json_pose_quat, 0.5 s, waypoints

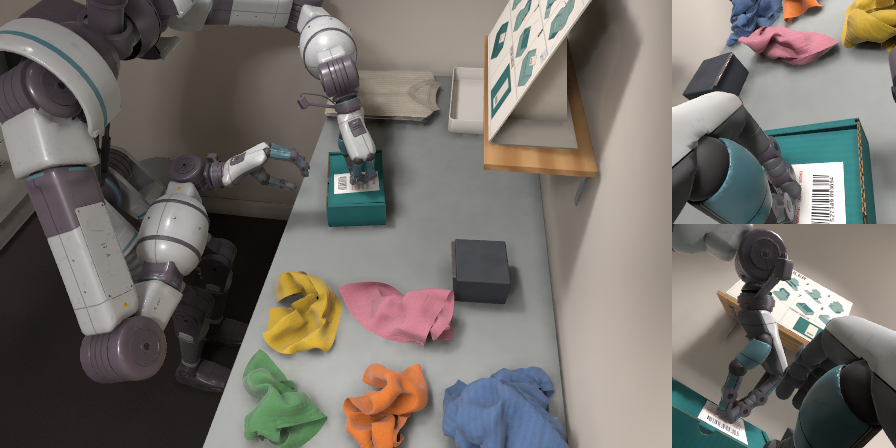R 424 31 930, 80 16 -57, 56 12 82, 44, tips 21 26 153, 30 90 155, 6 91 155. L 560 95 889, -5 6 -100, -65 76 8, 0, tips 19 -48 152, 31 -60 153, 5 -62 153. Base. Camera 774 -872 1728, -19 68 -71, 98 21 -7
{"right": {"position": [0.424, 0.031, 0.930], "rotation": [0.293, 0.561, 0.687, 0.358], "gripper": 0.044, "thumb": [0.021, 0.026, 0.153], "index": [0.030, 0.090, 0.155], "middle": [0.006, 0.091, 0.155]}, "left": {"position": [0.560, 0.095, 0.889], "rotation": [0.013, 0.346, -0.937, -0.038], "gripper": 0.000, "thumb": [0.019, -0.048, 0.152], "index": [0.031, -0.060, 0.153], "middle": [0.005, -0.062, 0.153]}, "base": [0.000, 0.000, 0.000]}

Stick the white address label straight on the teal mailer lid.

{"right": {"position": [0.425, 0.031, 0.929], "rotation": [0.292, 0.561, 0.687, 0.357], "gripper": 0.045, "thumb": [0.021, 0.025, 0.153]}, "left": {"position": [0.553, 0.095, 0.898], "rotation": [0.016, 0.345, -0.937, -0.041], "thumb": [0.021, -0.050, 0.152], "index": [0.032, -0.064, 0.154], "middle": [0.005, -0.064, 0.154]}}
